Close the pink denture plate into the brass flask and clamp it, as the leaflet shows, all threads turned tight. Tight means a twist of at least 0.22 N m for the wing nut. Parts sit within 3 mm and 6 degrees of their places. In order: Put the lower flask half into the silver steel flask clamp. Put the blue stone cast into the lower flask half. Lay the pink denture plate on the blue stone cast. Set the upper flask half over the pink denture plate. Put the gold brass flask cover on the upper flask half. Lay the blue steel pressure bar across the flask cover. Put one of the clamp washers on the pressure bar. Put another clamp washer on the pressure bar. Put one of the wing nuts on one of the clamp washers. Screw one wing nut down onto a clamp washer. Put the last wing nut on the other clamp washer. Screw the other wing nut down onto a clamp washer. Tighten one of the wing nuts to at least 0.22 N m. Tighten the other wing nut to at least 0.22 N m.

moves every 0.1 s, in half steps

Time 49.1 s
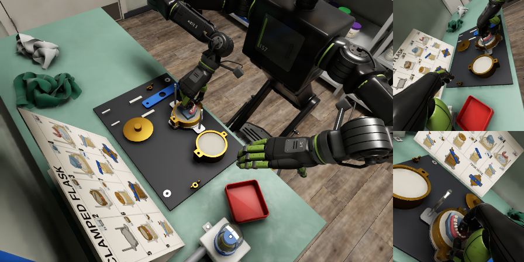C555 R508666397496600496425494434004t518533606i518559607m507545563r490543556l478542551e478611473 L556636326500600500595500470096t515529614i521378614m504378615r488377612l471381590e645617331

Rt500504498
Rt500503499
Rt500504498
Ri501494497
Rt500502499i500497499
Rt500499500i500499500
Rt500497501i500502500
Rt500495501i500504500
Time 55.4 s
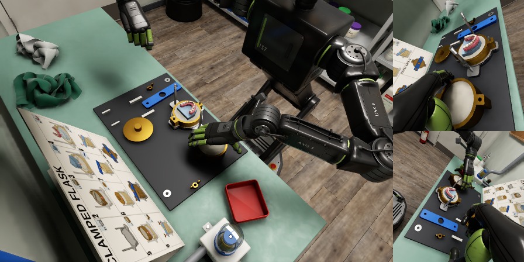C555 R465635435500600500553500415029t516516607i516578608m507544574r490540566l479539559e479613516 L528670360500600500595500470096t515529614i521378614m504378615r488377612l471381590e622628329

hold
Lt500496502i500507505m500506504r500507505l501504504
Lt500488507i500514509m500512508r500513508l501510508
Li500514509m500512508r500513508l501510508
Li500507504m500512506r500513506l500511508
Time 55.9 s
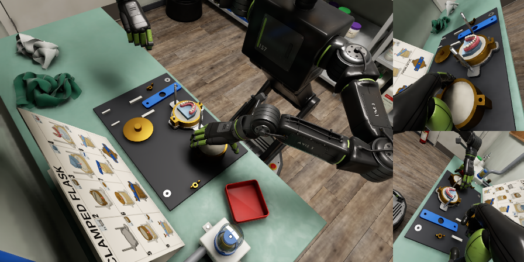C555 R464635435500600500553500415029t516516607i516578608m507544574r490540566l479539559e479613516 L527670360500600500595500470096t515520619i521384619m504386622r488388619l472389597e622628329

Li500501499m500499499r500511503l500510507
Lt500496502i500500499r500511501l500510506
R504496499502500502500 Lt500495502i500499498r500501500
Lt500490503i500500498l500505503
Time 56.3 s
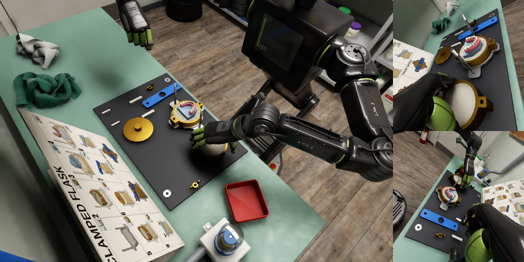C555 R464635436500600500553500415029t516516607i516578608m507544574r490540566l479539559e479613516 L527669361499600500595501470096t515515621i521385620m504386621r487395621l472400604e622628329

Lt500491503l500501501
Lt500493502i500501499l500501501
Lt500496501l501506503
Lt500497500l501510503
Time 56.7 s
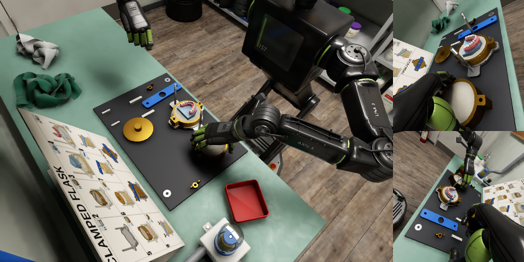C555 R464635435499600500553501415029t516516607i516578608m507544574r490540566l479539559e479613516 L528670360500600500595500470096t515505625i521384618m504385621r487392620l472403606e622628329

R504498501 Lt500494500l501510503
Lt500489500l500508502
Lt500489500l500506501
Lt500494500
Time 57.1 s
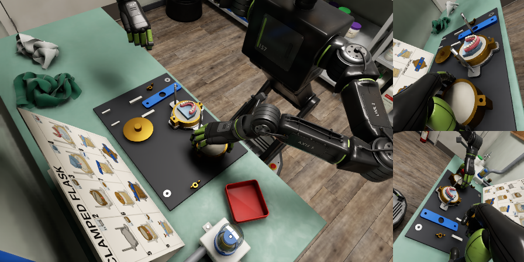C555 R465635436499600500553501415029t516516607i516578608m507544574r490540566l479539559e479613516 L528670360499600499595500470096t515497625i521384618m504385621r487393621l473411608e622628329

Lt500490501i499506503m500504501r500498500l499483492
Lt501477500i499513505m500508502
Lt502466496i499518505m500511502r501504501l499485493
Lt502467496r501506502
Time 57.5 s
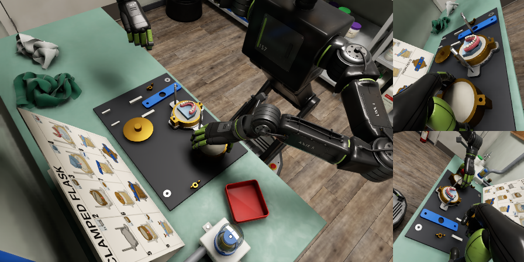C555 R465635435499600500553501415029t516516607i516578608m507544574r490540566l479539559e479613516 L528670360500600499595500470094t515495625i522386619m504386621r487392621l472394601e622628329

Lt502466495i499519506m501513503r501507502l500501501
Lr501505502
Lr501506502
hold
hold
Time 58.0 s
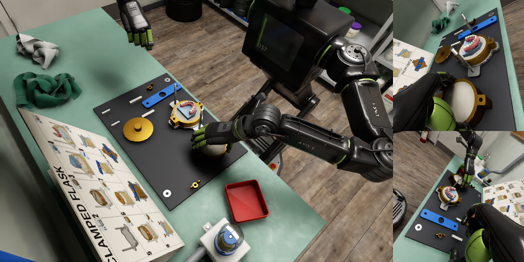C555 R465635435499600500553501415029t516516607i516578608m507544574r490540566l479539559e479613516 L528670360500600500595500470094t515495625i522386619m504387622r487392621l472395602e622628329

R510502488t500501499i500499500
R521508473500502500500
R532514457e497496485
R540520444500502500500
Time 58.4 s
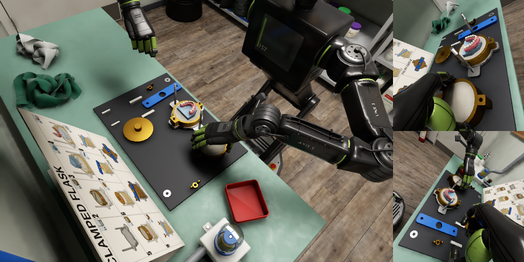C555 R468637430500600500553501415028t516517606i516577608m507544574r490540566l479539559e479613514 L528670360500600500595500470094t515495625i522386619m504387622r487392621l472395602e622628329

R548524433
R554528426498502500500
R556528423
R556528423498504502500e491500446
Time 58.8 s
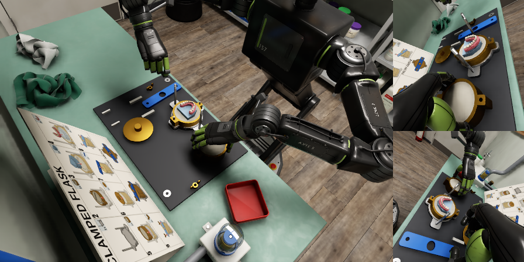C555 R481644412500600500551500414028t516518606i516577608m507544574r490540566l479539559e476614504 L528670360500600500595500470094t515495625i522386619m504387622r487392621l472395602e622628329

R556528423e494496444
R554526426500502500500
R556528425500502500500
R554530426498504500500
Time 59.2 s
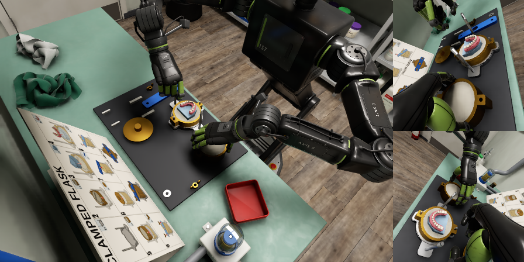C555 R492651395500600500550501413028t516518606i516577608m507544574r490540566l479539559e475614490 L528670360500600500595500470094t515495625i522386619m504387622r487392621l472395602e622628329

R543536439
R532542455
R519538475e502512476
R510532490e501506492
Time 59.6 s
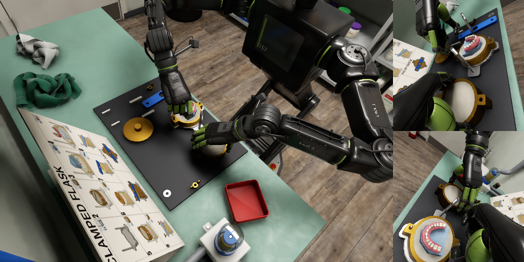C555 R498659386500600500549500413028t516518606i516577608m507544574r490540566l479539559e476616480 L528670360500600500595500470094t515495625i522386619m504387622r487392621l472395602e622628329

R504516499e500506498 Le500500500
hold
hold
hold
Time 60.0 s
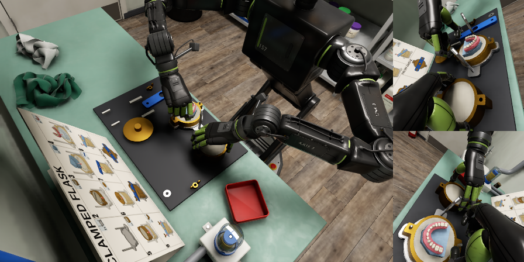C555 R498661386500600500549500413028t516518606i516577608m507544574r490540566l479539559e476617480 L528670360499600500595500470094t515495625i522386619m504387622r487392621l472395602e622627329

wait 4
R500498502
hold
hold
hold
R502506500
R502516500500500502500
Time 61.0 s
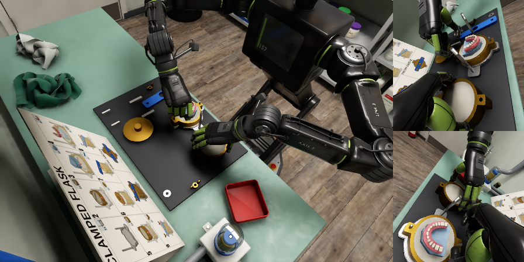C555 R498661386500600499549500413028t516518606i516577608m507544574r490540566l479539559e476617480 L528670360500600500595500470094t515495625i522386619m504387622r487392621l472395602e622627329

R502520502
R502518502 Li498518505m500511502
R504514503
R506508503
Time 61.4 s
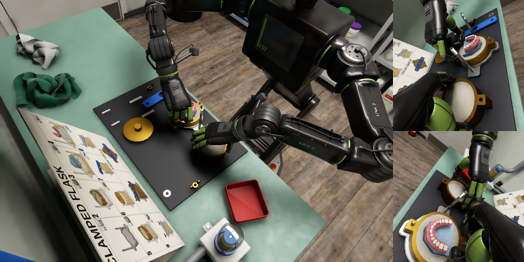C555 R498666386499600499549500413028t516518606i516577608m507544574r490540566l479539559e476619480 L528670360500600500595500470094t515495625i522386619m504387622r487392621l472395602e622627329

R505502505
hold
R503498505
R503498505
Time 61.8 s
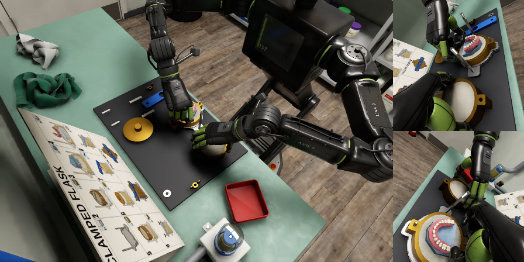C555 R499666387499600499549500413028t516518606i516577608m507544574r490540566l479539559e476620481 L528670360500600500595500470094t515495625i522386619m504387622r487392621l472395602e622627329

R503498505
R504498503
R504498503
hold
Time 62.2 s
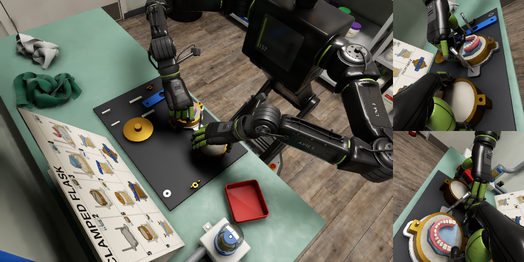C555 R500666387499600499549500413028t516518606i516577608m507544574r490540566l479539559e476620481 L528670360500600500595500470094t515495625i522386619m504387622r487392621l472395602e622627329

hold
hold
R500490500
R498480498
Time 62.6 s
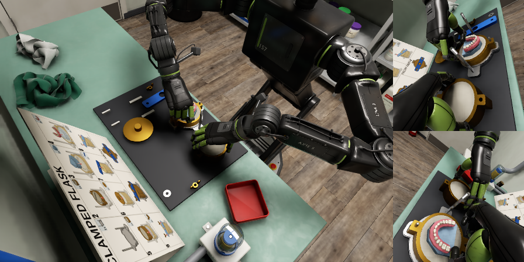C555 R499665387499600499549500413028t516518606i516577608m507544574r490540566l479539559e476619481 L528670360500600500595500470094t515495625i522386619m504387622r487392621l472395602e622627329

R502470502
R506466509
R521476528
R534490547e497488538
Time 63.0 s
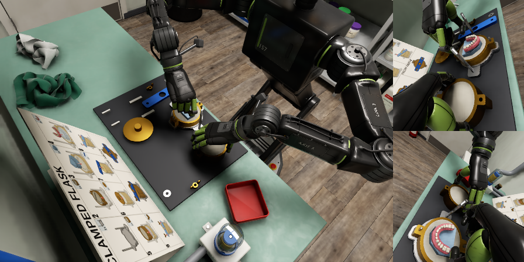C555 R501660389499600499549500413028t516518606i516577608m507544574r490540566l479539559e476617483 L528670360500600500595500470094t515495625i522386619m504387622r487392621l472395602e622627329

R539496554
R537500553
R531506542
R523510531
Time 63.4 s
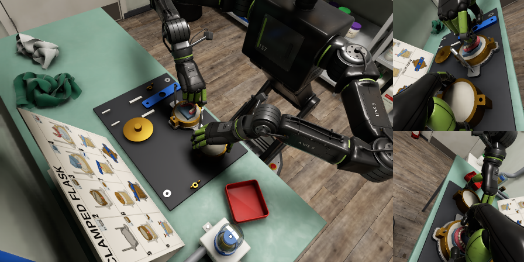C555 R509661401499600499549500413028t516518606i516577608m507544574r490540566l479539559e475616492 L528670360500600500595500470094t515495625i521386619m503387622r487392621l472395602e622628329

R511518516
R503522505
R500520500
R498514500
